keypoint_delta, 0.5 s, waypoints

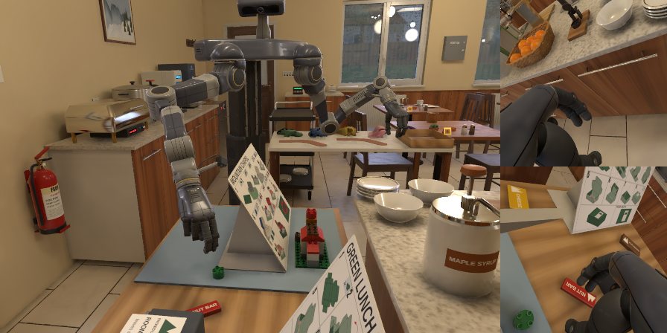R -121 409 735, 0 100 2, 43 2 -90, 45, tips 15 17 125, 24 77 125, 6 77 126, -10 41 66, -21 39 60. L 631 302 1467, 0 100 -1, -38 1 93, 42, tips 15 -18 124, 24 -75 126, 7 -75 125, -10 -40 66, -22 -40 59. Base. Camera 548, -1 29 96, 100 3 0

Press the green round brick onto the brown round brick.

R515578541488501482509498505t500500500i500501500m500500500r500500500l500500500 L500500499501500502501501502t499501500i500500500r500500500l501500499 B500500500
